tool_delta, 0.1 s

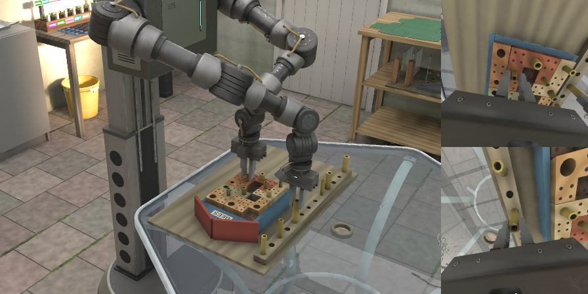R 244 949 1414, 0 100 0, -81 1 59, 20. L 98 933 1564, 0 100 0, 81 0 -59, 19. Base. Camera 1772, 0 47 88, 100 -1 0

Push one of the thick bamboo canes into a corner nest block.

R502502446500500500480 L505503461500500500520 B500500500
